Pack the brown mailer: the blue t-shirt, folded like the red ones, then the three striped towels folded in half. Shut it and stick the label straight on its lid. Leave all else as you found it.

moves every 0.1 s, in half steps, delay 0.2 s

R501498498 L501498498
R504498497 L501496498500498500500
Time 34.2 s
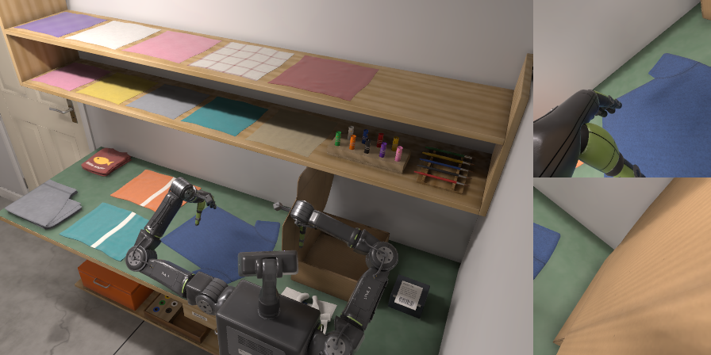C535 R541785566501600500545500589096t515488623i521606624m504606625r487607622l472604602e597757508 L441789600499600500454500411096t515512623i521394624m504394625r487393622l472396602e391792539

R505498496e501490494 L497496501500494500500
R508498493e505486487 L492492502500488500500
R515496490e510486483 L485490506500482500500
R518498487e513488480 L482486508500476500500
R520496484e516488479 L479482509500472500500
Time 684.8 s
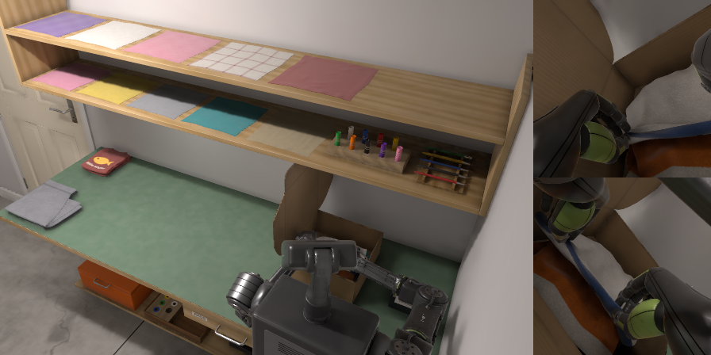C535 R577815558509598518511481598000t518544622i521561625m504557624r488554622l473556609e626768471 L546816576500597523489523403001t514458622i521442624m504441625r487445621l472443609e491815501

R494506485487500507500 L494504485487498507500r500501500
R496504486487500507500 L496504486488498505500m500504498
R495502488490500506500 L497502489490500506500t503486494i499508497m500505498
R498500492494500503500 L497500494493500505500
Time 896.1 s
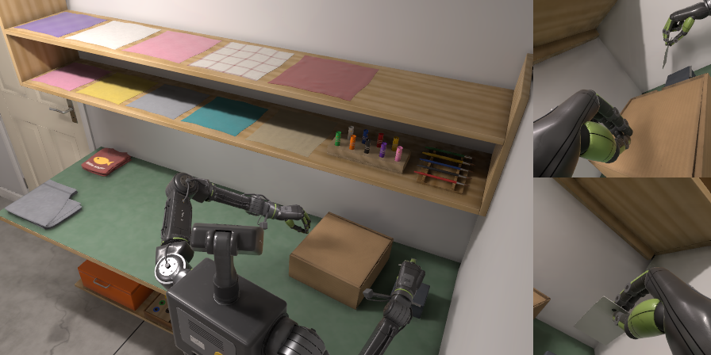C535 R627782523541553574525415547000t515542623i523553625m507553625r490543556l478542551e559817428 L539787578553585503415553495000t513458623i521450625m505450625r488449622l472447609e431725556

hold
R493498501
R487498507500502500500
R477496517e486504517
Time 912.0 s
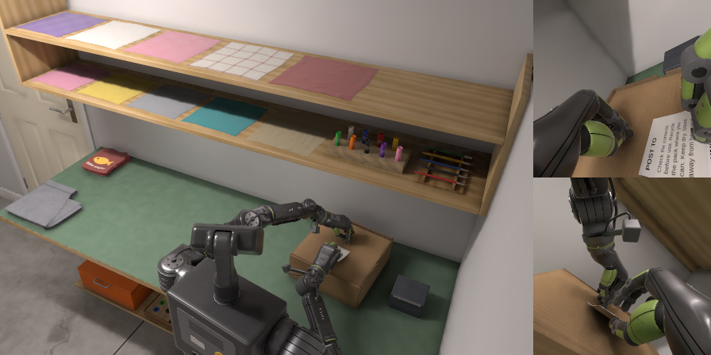C535 R563799556541563566533422554016t515531624i524562626m506562625r490541566l478539559e557815441 L581806586534594501406534498000t514446619i523452625m503449626r488449622l472447609e485752542

R496494495499500502500 Lt498507502
R497496498 Li501498501
Lt498507502
Lt497507501
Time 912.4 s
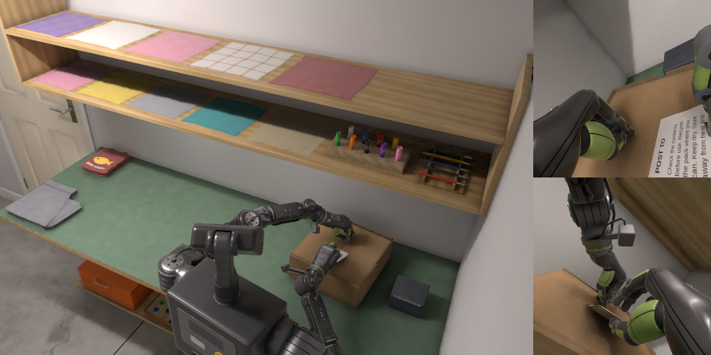C535 R562797555540564565534423555016t515532624i524562626m506562625r490541566l478539559e557815441 L581806586534594501406534498000t514448618i523452625m503450626r488449622l472447609e485752542

Li502497501
hold
Rt499500500 Lt496507501
Li502496501
R497498501
Rt500499500 Lm501500500
hold
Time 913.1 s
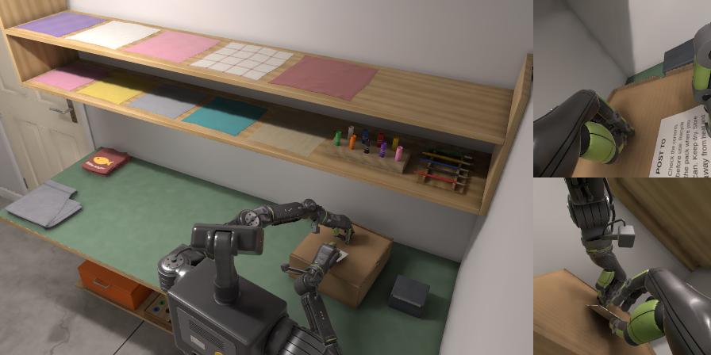C535 R562797555540564565534423555016t515532624i524562626m506562625r490541566l478539559e557815441 L581806586534594501406534498000t514450617i525453625m503451625r488449622l472447609e485752542

Li502495502
hold
L497498496
L497496496
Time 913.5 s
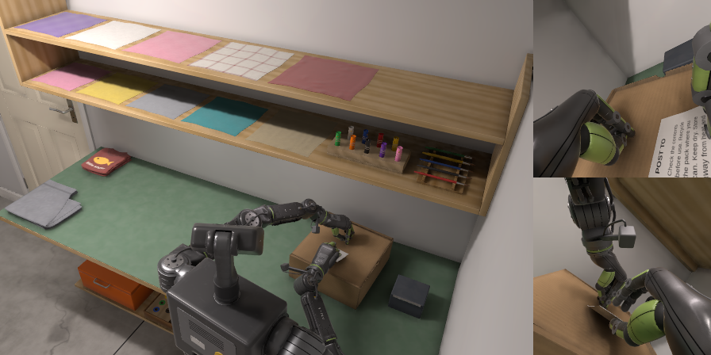C535 R562797555540564565534423555016t515531624i524562626m506562625r490541566l478539559e557815441 L581806586534594501406534498000t514451617i525453625m504451625r488449622l472447609e485752542

L497490496
L495484497
Rt501501500 L494478499499500497500
R500498500 L493476501500500496500m500499500
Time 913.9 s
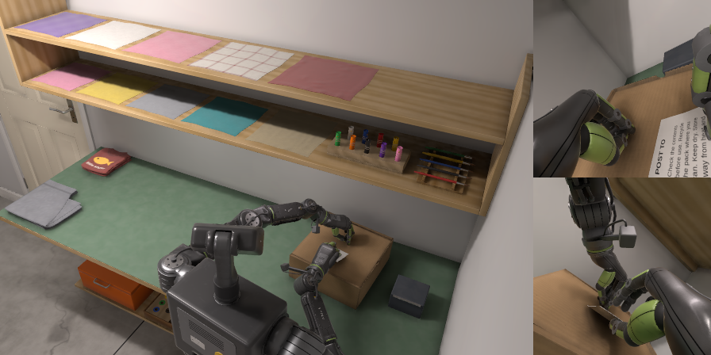C535 R562797555540564565534423555017t515531624i524562626m506562625r490541566l478539559e557815441 L581805585534594501406534498000t515452617i526448626m504452625r488449622l472447609e485751542

R501500503 L492478502500498496500e484494512
R504502505498500499500 L490480506500498496500i499501500e481496510
R505504507497500501500 L488486505e487498507
R506506510 L491488504501498498500
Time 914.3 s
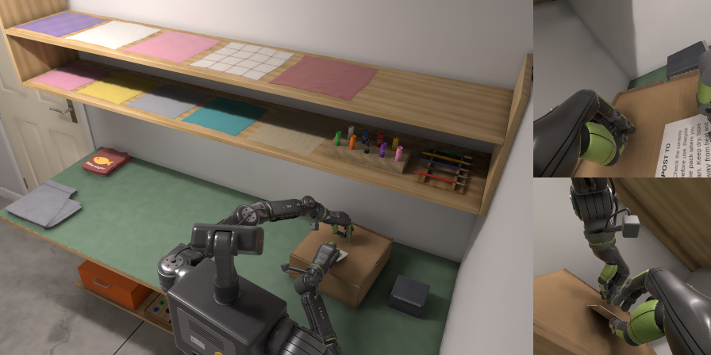C535 R562798555540564565534424555016t515531624i524562626m506562625r490541566l478539559e557815442 L580801586536593501407536497000t515452617i526448626m504452624r488449622l472447609e481749545

R508506511499500502500
R509504509497500501500
R509504509497500501500
R509504512497500501500t500499501
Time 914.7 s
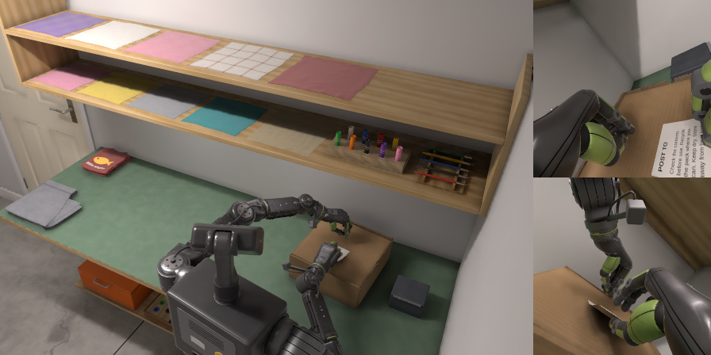C535 R564799558540566564535425556016t515532624i524562626m506562625r490541566l478539559e558814444 L579800588537593502407537497000t515452617i526449626m504452624r488449622l472447609e480748546

R508504511498500503500
R508504511
R508502511497500501500
R508502511
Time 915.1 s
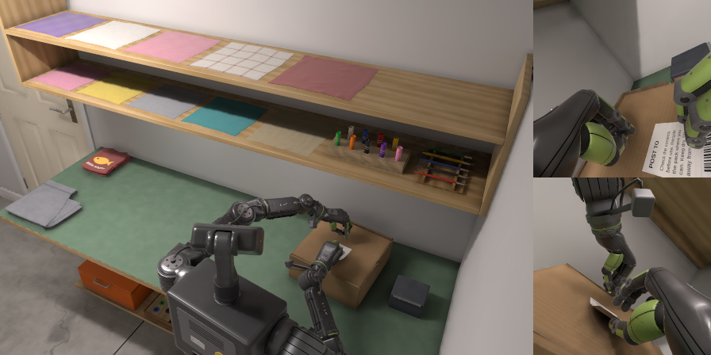C535 R566801561539568562536427558017t515530625i524562626m506562625r490541566l478539559e558813446 L579800587537593502407537497000t515452617i526449626m504452624r488449622l472447609e480748546

R508502511t500501499
R510502510499500502500
R511502513 Lt495503502
R511502513497500501500t499497500
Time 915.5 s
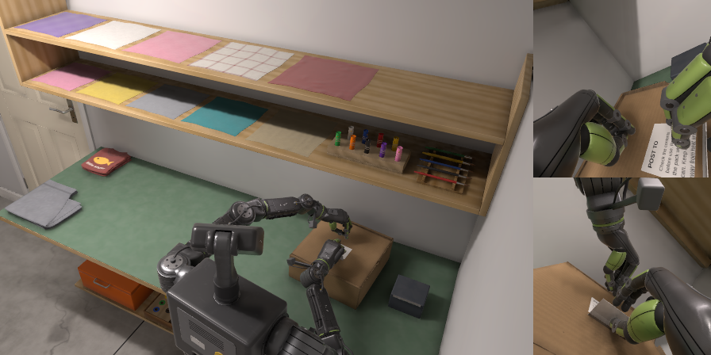C535 R568802563539569562536427559014t515533624i524562626m506562625r490541566l478539559e558812448 L579800587537593502407537497000t515452617i526449626m504452624r488449622l472447609e480748546

R508502511t499496501
R509504509499500502500e509490509
R509504509499500502500
R507498504t499498500
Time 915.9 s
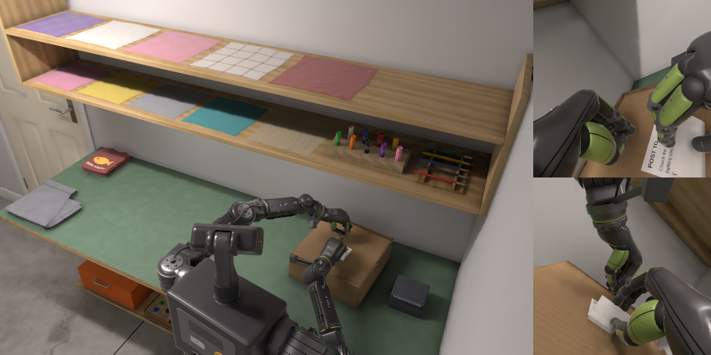C535 R570802566538570560537429560016t515532624i524563626m506563625r490541566l478539559e559810450 L579800587537593502407537497000t515452618i526449626m504451625r488449622l472447609e480748546

R503498502t499497500i500502500m500502500
R505498503
R505498503t499495500i500505500m500505500
R505498503t499496499
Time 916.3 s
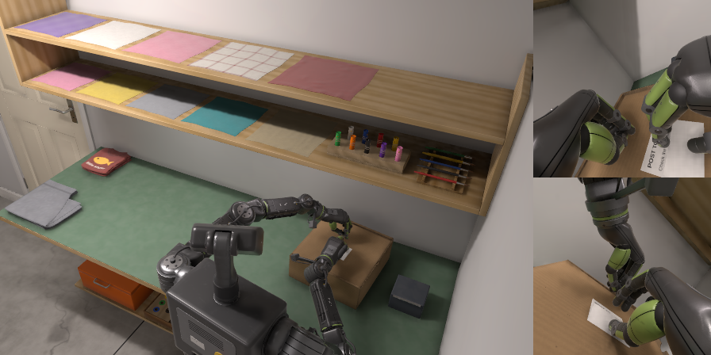C535 R571802568537571560537429560020t515528625i524563626m506563625r490541566l478539559e560809451 L579800587537593502407537497000t515452618i526449626m504451625r488449622l472447609e480748546

R505496503t499494499i500505500m500505500
R503496502
R503496502t499493500i500505500m500505500
R503496502
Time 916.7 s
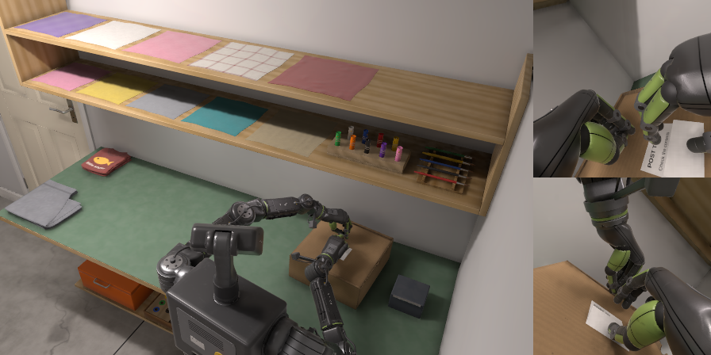C535 R571801568537571560537429560030t515523624i524568626m506568625r490541566l478539559e560808452 L579800587537593502407537497000t515452618i526449626m504451625r488449622l472447609e480748546

R503494502t500492500i500505500m500505500
R503496502
R503496502t500492500i500504500m500505500
R502496501i500503500m500503500
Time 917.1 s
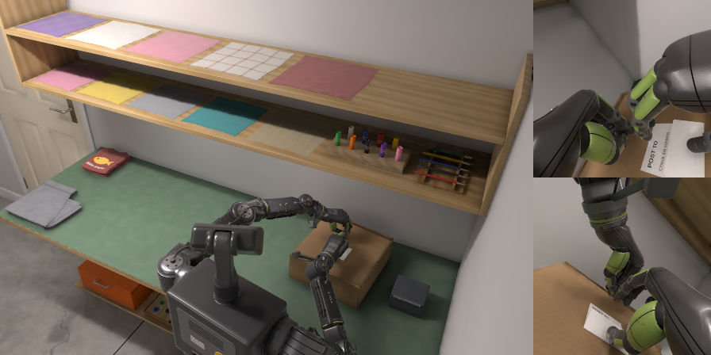C535 R572800569537571560537429560041t515518624i524574626m506574625r490541566l478539559e560808453 L579800587537593502407537497000t515452618i526449626m504451625r488449622l472447609e480748546

Rt499494501
hold
Rt499497501
R501500498
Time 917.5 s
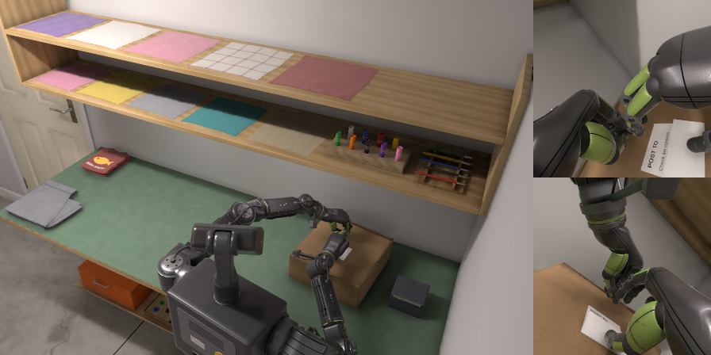C535 R572800570537571560537429560048t515514624i524577626m506577625r490541566l478539559e561807453 L579800587537593502407537497000t515452618i526449626m504451625r488449622l472447609e480748546

hold
Rt499498500
Rt498499500
hold
Rt498500500
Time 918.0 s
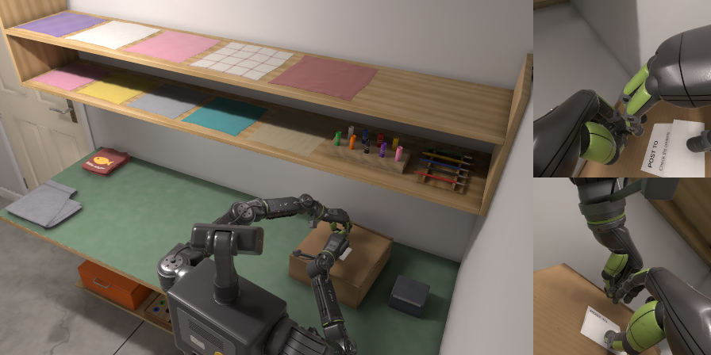C535 R572800570537571560537429560049t515514624i524577626m506577625r490541566l478539559e561807453 L579800587537593502407537497000t515452618i526449626m504451625r488449622l472447609e480748546

hold
Rt498501500
L499498497
Rt498502500
Li499501499
Rt498502500
R501500498t498502500
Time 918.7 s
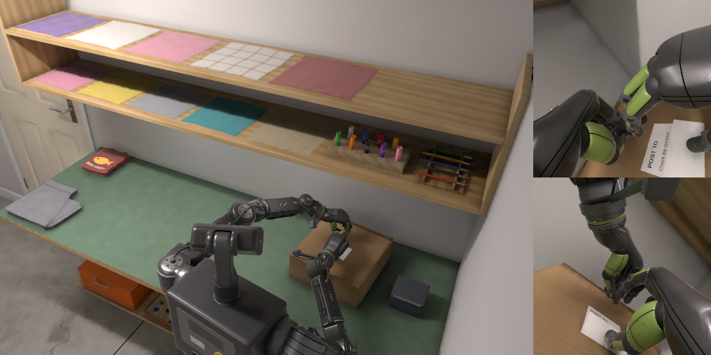C535 R572800570537571560537429560048t515514624i524577626m506577625r490541566l478539559e561807453 L579800587537593502407537497000t515452618i526449626m504451625r488449622l472447609e480748546

R499498497t498502500
R499496497t498503500
R500494496 Lt495504501i501500500
R498492495 L497498496
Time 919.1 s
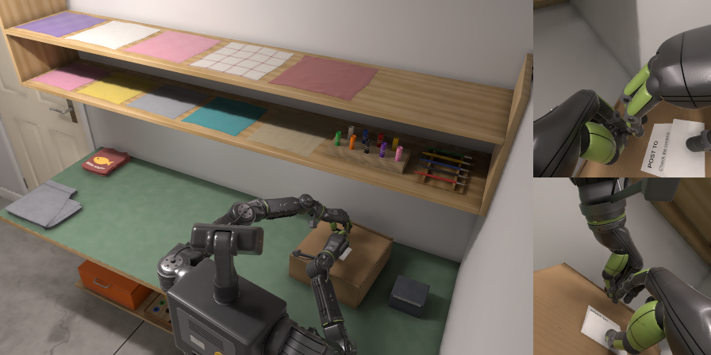C535 R572800570537571560537429560047t515515625i524577626m506577625r490541566l478539559e561807453 L579800587537593502407537497000t514452618i525450626m504451625r488449622l472447609e480748546

R497490494t499502500 Li501499500
R497488494
R496490495t501500500
R497490496t501499500
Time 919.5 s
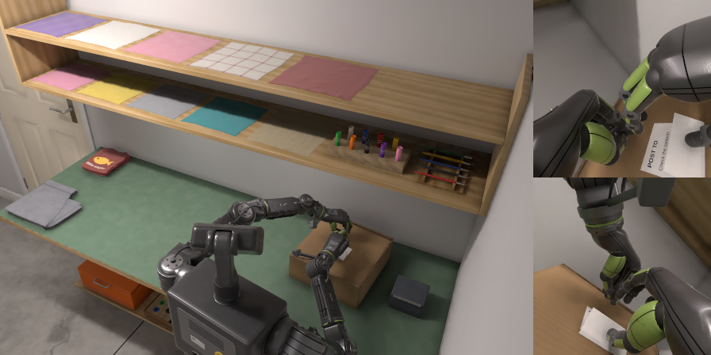C535 R572798569537571560537429560045t514517625i524577626m506577625r490541566l478539559e561807453 L579800587537593502407537497000t515452618i526450626m504451625r488449622l472447609e480748546

R497492496
R497494496t501499500
R497496496
hold
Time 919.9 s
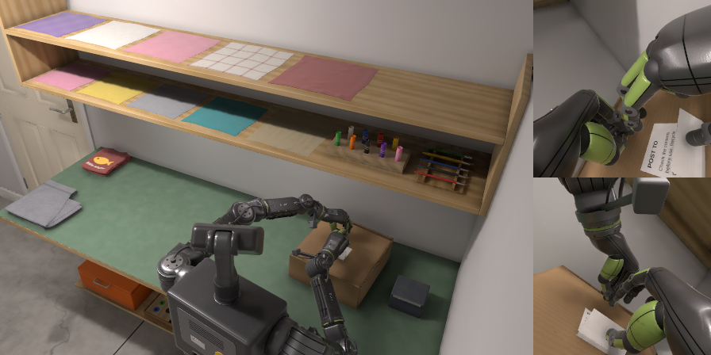C535 R572797568537571560537429560046t514516625i524577626m506577625r490541566l478539559e561807453 L579800587537593502407537497000t515452618i526450626m504451624r488449622l472447609e480748546

hold
R499494497
R497492496
R497488496498500499500
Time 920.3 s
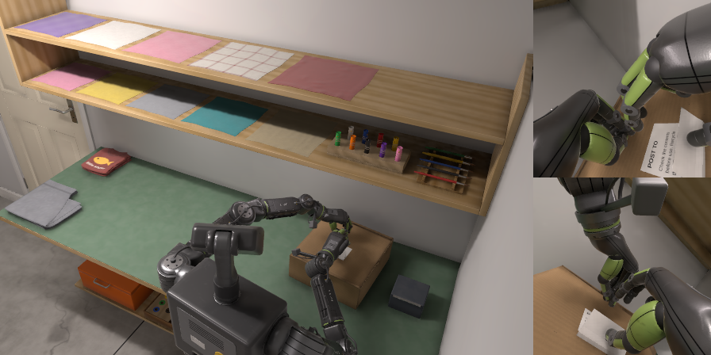C535 R571797568537571560537429560046t515516625i524577626m506577625r490541566l478539559e561807453 L579800587537593502407537497000t515452618i526450626m504451624r488449622l472447609e480748546

R496484495497500501500
R495480493
R493480492499500502500
R494480490497500501500e513488505 Lt495504501
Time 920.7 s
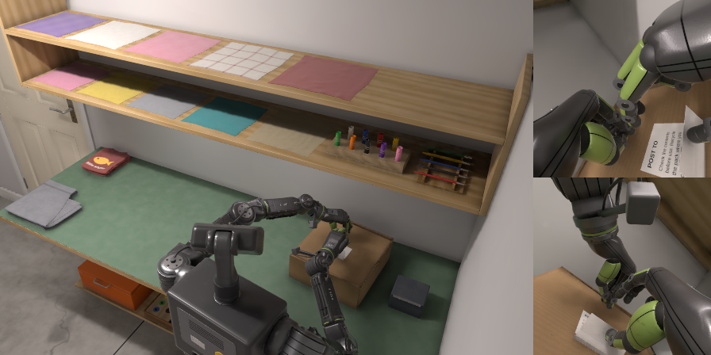C535 R571794567537571559537430561046t515516625i524577626m506577625r490541566l478539559e561807454 L579800587537593502407537497000t515452618i526450626m504451624r488449622l472447609e480748546

R492480489497500501500e519484506
R492480489497500501500e520484504
R492480489498500503500e518484505
R494482490
